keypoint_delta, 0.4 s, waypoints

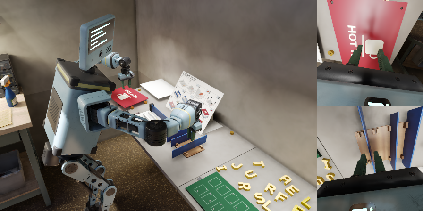R 194 880 1108, 0 100 0, -56 0 83, 21. L -247 852 1703, 0 100 0, -85 0 -53, 41. Base. Camera 1842, 0 51 86, 100 -1 0

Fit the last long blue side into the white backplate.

R501548499499499500499499500 L500500500 B500500500
